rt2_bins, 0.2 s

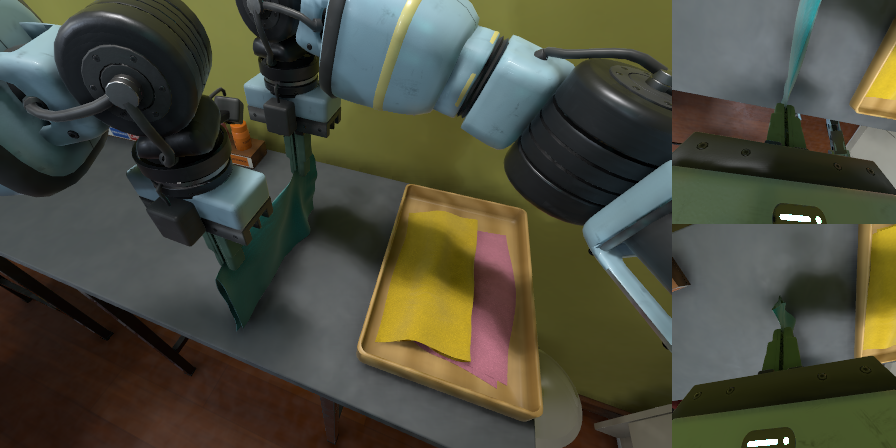R 588 32 129, -1 1 -100, -43 -90 0, 2. L 427 107 129, 0 1 -100, -42 -91 -1, 2. Base. Head -3 49. Camera 220 -4 412, 66 -3 -75, -5 -100 0

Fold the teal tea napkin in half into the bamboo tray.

0 139 122 132 128 128 131 244 137 121 133 128 128 131 244 128 128 128 128 128
